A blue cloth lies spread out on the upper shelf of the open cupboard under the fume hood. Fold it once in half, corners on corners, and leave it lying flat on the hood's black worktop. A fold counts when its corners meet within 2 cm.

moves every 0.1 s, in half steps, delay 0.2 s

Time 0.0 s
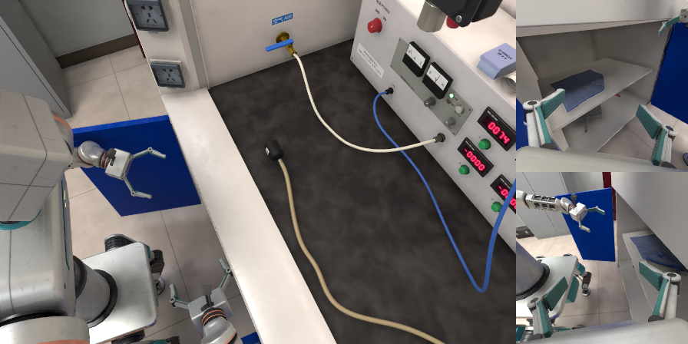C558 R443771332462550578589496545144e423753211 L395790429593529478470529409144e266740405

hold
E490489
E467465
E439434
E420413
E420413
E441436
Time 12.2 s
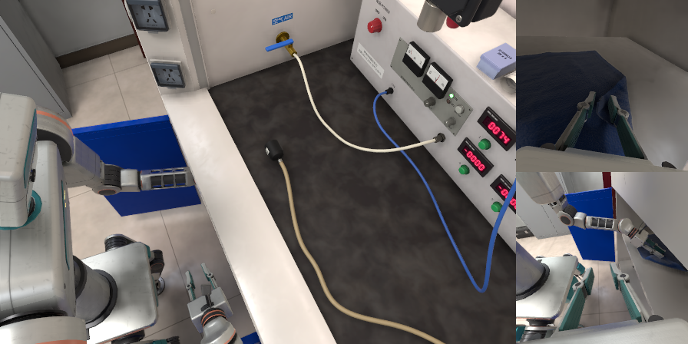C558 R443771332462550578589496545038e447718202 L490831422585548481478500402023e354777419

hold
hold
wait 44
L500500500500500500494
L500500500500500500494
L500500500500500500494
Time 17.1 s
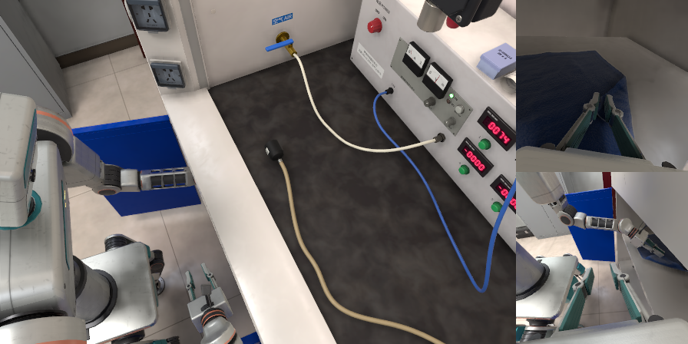C558 R443771332462550578589496545038e447718202 L490831422585548481478500402012e354777419

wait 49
L500498498
L497488491
L495476483
L494464466
L490458454
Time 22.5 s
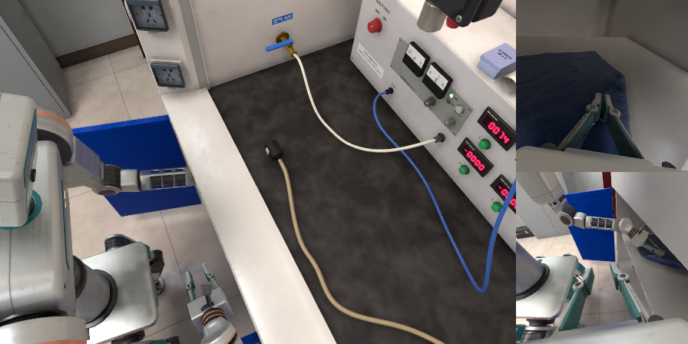C558 R443771332462550578589496545038e447718202 L490829421585548481478500402004e353778419

L487464437
L483472426498502498500
L484482418
L482490418
L484502422498502498500
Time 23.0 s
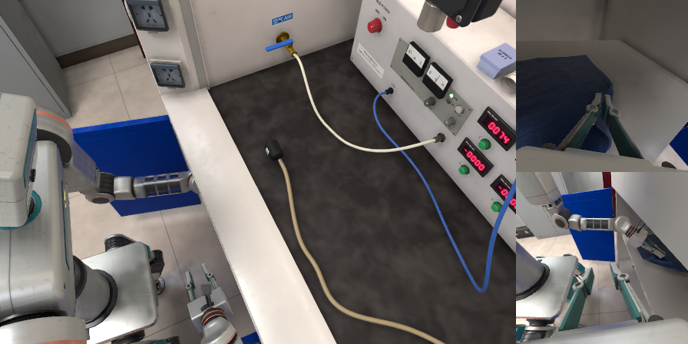C558 R443771332462550578589496545038e447718202 L487823409586548480477500403004e348779410

L484512428499504496500e483502450
L487524437e487502461
L488530443e490500468
L488532451500502498500
L489530457
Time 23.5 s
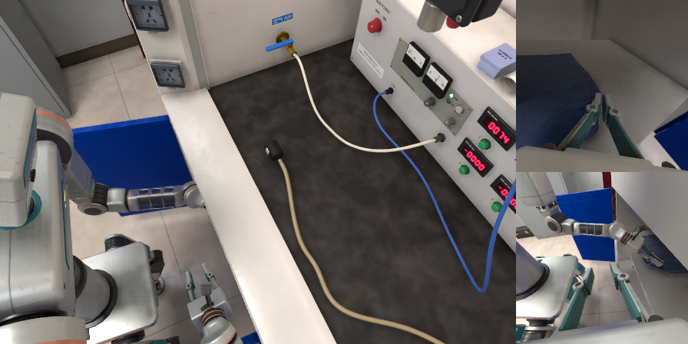C558 R443771332462550578589496545038e447718202 L484825395586546478476500403004e345780401

L495518473
L497512485
hold
hold
hold
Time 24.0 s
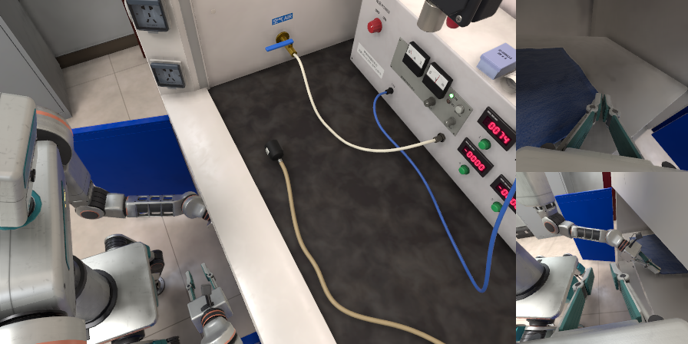C558 R443771332462550578589496545038e447717202 L483829389586545478475500403004e344780398

R495486503503502505500 L500498502500500500534
R488468508506506509500 L499492504498498498500
R482448519511512518500 L500478512497494495500
R478436531516518525500 L498464522496488491500
R477442549517524531500 L496458532496484489500
R475460569514526535500 L493462539496482489500
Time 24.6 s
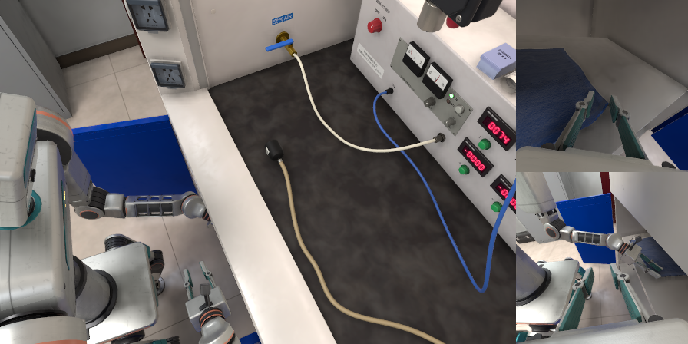C558 R441766334463545581591500542038e445718201 L483827390587544479477500403038e343780397

R471478596508528536500 L489472551495482493500
R465492618503526537500e555536579 L480486566495480495500
R455496628504524535500e569530600 L472494576496480497500
R449500627506520534500e583508616 L463500583496480499500
R451504603507516530500e592464620 L463502573498482500500
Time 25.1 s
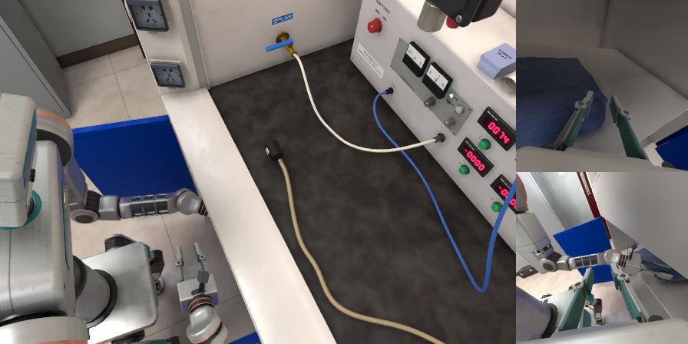C558 R436760351469531590595520526038e452725211 L481821400592539489489498401038e338780394

R463510569504514523500e594424612 L469500557498486500500
R476518540499512516500e578418595 L474502544500488500500
R487524526496512513500e553442577 L477500539500490500500
R491526527496510513500e531476563 L477504537500490500500
R489544537489516514500e529490578 L470504545500488500500
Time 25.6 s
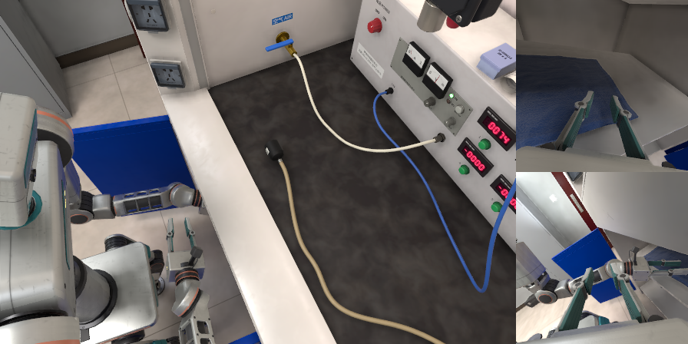C558 R427761368474522594592537516038e468716232 L474821413592538498499496400038e333780393

R488570547483522517500e530496605 L458502562500484500500
R491596549475528516500e529500623 L450502572500482500500
R500612545469534513500 L448502572500482500500
R511612539468536508500 L451500568500484500500
R521608532468538507500 L452500563500484500500
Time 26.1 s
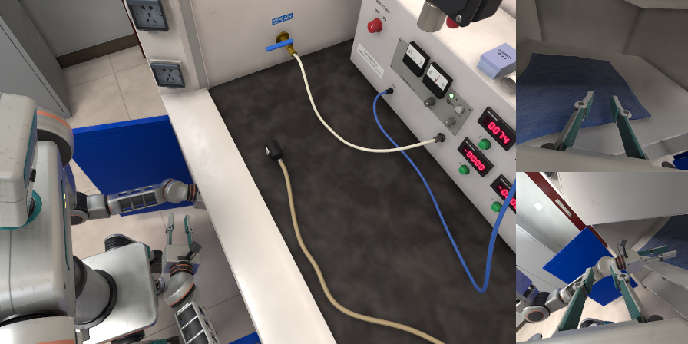C558 R425773376484529594588548500038e473716251 L467822424592539507509496401038e328779393

R531606530469540503500 L455500559500486500500
R541604530469540501500e486534589 L455500557502486500500
R552600528472542497500e481538584 L456498555502486500500
R561596525473542493500 L456500555502486502500
R571590515475542490500 L454500551502488502500
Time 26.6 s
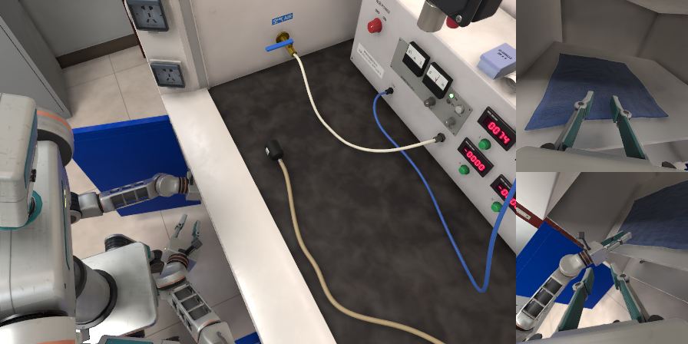C558 R431794383507548588582547468038e471722270 L457822436591539516519496402038e322778392

R580584508476542486500 L454498551502488502500
R589572500477540482500 L454498551502488500500
R594562495475538479500 L455498549502486500500
R601550490474536477500e478522543 L455498547502486500500
R601540490474534475500e480516545 L457498545504488501500
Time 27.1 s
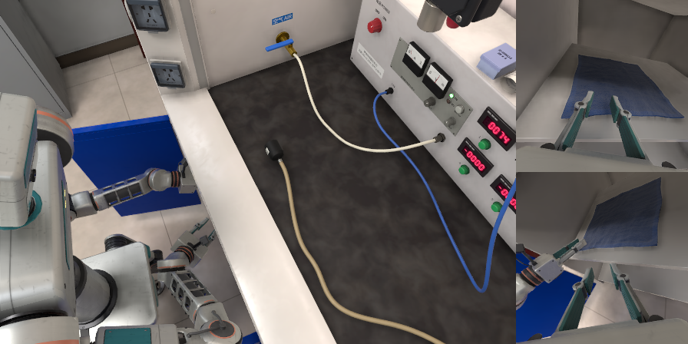C558 R448813386537560571571531437038e466731280 L447822447588540525528498404038e317777391

R602530488474532475500e480514545 L458498543504488501500
R596524489474530475500e478516543 L458500541504490501500
R583518489478526478500e479516537 L465498534502490500500
R565512491483520481500e482514531 L473500528502492500500
R542508493490514488500 L483500517
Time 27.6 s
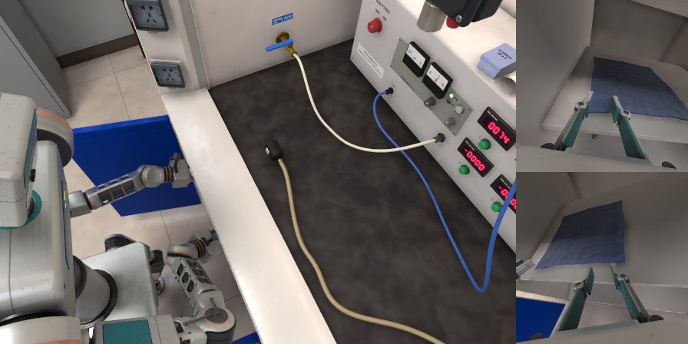C558 R468819384561562549558507419038e462734289 L439821456586539533536500407038e313775390

hold
hold
hold
hold
R513512504503502496500 L508510503498498500500
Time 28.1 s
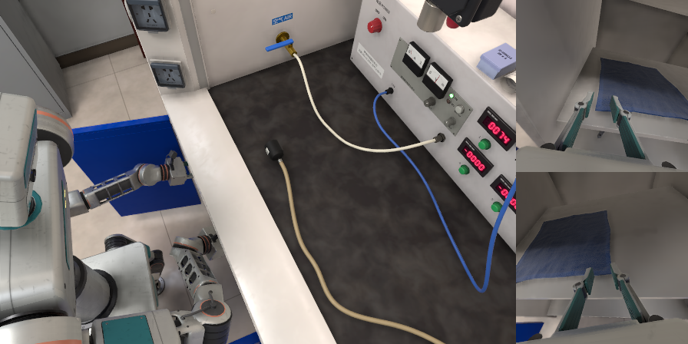C558 R473820383567561543554500416038e461735291 L436821458585539535538500407038e313775390

R525524509505504495500 L517522505496496501500
R539538511507506493500 L525536507493496503500
R545544512509508494500 L529544507493496503500
R541544511509506494500 L527544507495496503500
R532542512507504495500 L521542506496496501500
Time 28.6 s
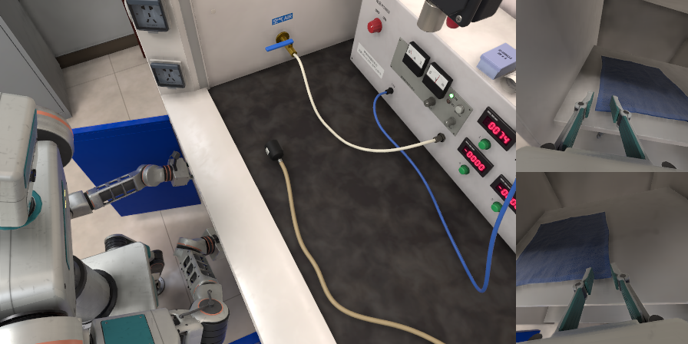C558 R478825384570557543551502414038e458738293 L440826459584541535540498408038e317776390

R525536509505502497500 L517538505
R517532507 L511534504
R509522504 L508522503
hold
L500504500
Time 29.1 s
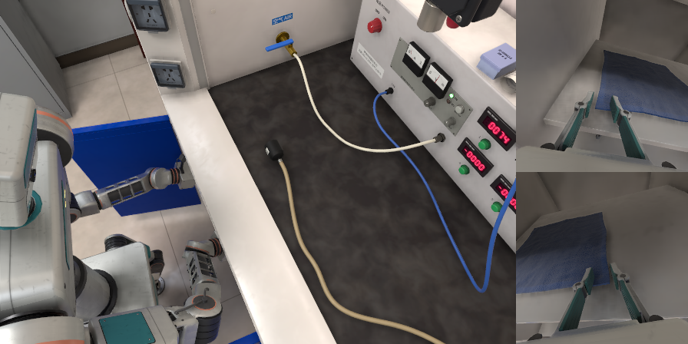C558 R484833386572554543549503413038e453743296 L443833460583542536541496409038e322778393

hold
hold
R495504503500500502492 L501504494500500502492
R492504509500500502478 L502504488500500502478
R487504514 L505502483
R485504514 L504502480
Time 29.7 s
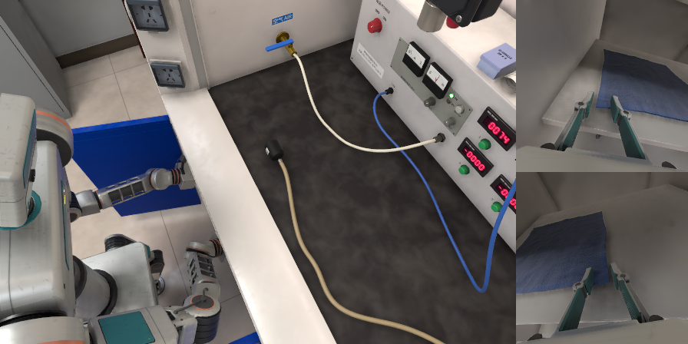C558 R483833387572554544549504413021e453743296 L444833459583542536541496409025e322778392

R490504508 L502502486e497498493
Le493500507
R496504501498500500492 L501502496500500500492
R495504503498500500492e498496510 L501502494500500500492
R493502503 L500502490500500500495
